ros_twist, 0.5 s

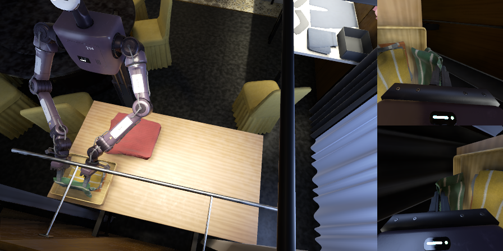R 706 -84 987, 79 -2 -62, -62 0 -79, 3. L 707 68 987, 78 -18 -61, 62 0 79, 4. Base. Camera 856 637 2265, -45 -5 -89, -20 98 4

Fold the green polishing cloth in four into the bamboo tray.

right_twist: {linear: {x: 0.006, y: -0.005, z: -0.072}, angular: {x: 0.00, y: 0.00, z: 0.00}}
right_gripper: {position: 0.005}
left_twist: {linear: {x: 0.007, y: -0.004, z: -0.071}, angular: {x: 0.01, y: 0.02, z: 0.00}}
left_gripper: {position: 0.005}
cmd_vel: {linear: {x: 0.000, y: 0.000}, angular: {z: 0.000}}
